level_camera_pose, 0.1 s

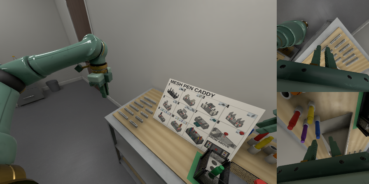R 543 361 249, -26 93 26, -73 -2 -68, 33. L -163 265 375, 0 100 0, 22 0 98, 13. Base. Camera 544, 0 56 83, 100 0 0
R636590312474593526427498432033 L459566344500600500522500598013 B500500500

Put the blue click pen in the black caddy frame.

R637593317472593525431499428033
